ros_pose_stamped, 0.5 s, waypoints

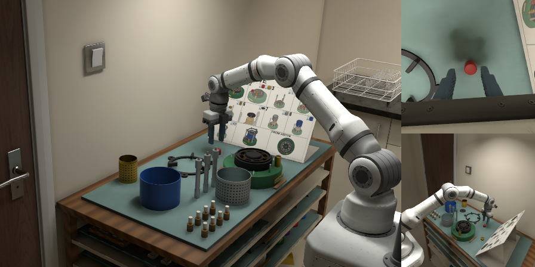R 713 -230 71, 0 -1 -100, -28 -96 1, 42. Base. Camera -226 1359 815, 50 -79 -36, -83 -55 5
pose: {position: {x: 0.7134, y: -0.2301, z: 0.0714}, orientation: {x: 0.990, y: -0.144, z: 0.002, w: 0.003}}
gripper: {position: 0.0415}
base: {forward: 0.0000, left: 0.0000, turn_left: 0.000}

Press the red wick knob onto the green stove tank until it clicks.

pose: {position: {x: 0.7033, y: -0.2321, z: 0.0635}, orientation: {x: 0.990, y: -0.144, z: 0.001, w: 0.003}}
